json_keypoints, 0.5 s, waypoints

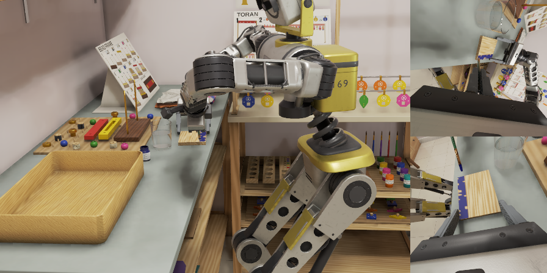R 300 -302 17, 13 73 -67, 98 -18 0, 89. L 309 -89 99, -13 -75 -64, -11 -63 77, 5. Base. Camera 506 1539 591, -13 -94 -31, -99 14 -4
{"right": {"points": [284.0, -389.1, 97.9, 246.4, -291.9, 17.2, 353.5, -311.2, 17.4]}, "left": {"points": [324.2, 1.4, 175.9, 307.3, -97.1, 108.3, 310.1, -81.1, 89.0]}, "base": [0.0, 0.0, 0.000]}

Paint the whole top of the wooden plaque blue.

{"right": {"points": [284.5, -388.4, 98.6, 251.8, -292.2, 17.9, 349.1, -309.7, 18.1]}, "left": {"points": [325.2, 1.1, 176.1, 307.6, -95.4, 106.3, 309.9, -82.7, 91.1]}, "base": [-0.2, 0.0, 0.000]}
